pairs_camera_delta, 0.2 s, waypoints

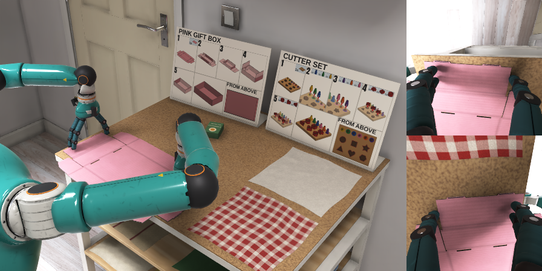R -52 179 1370, -6 88 48, -68 32 -67, 126, tips 0 -75 146, 12 74 146, -12 74 147. L -405 7 1646, -6 87 49, 68 -33 66, 126, tips 0 74 146, 12 -74 147, -12 -74 146. Base. Camera 897, 0 -85 -53

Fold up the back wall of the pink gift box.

R: position x=-7 y=+5 z=-6 rotation rx=-0.5 ry=-0.9 rz=-0.4 thumb thumb_x=+0 thumb_y=+2 thumb_z=+1 index index_x=+0 index_y=+0 index_z=+0 middle middle_x=+0 middle_y=+0 middle_z=-1 | L: position x=-12 y=+6 z=-10 rotation rx=-0.5 ry=-0.9 rz=-0.4 thumb thumb_x=+0 thumb_y=+0 thumb_z=+1 index index_x=+0 index_y=+0 index_z=+0 middle middle_x=+0 middle_y=+1 middle_z=+0
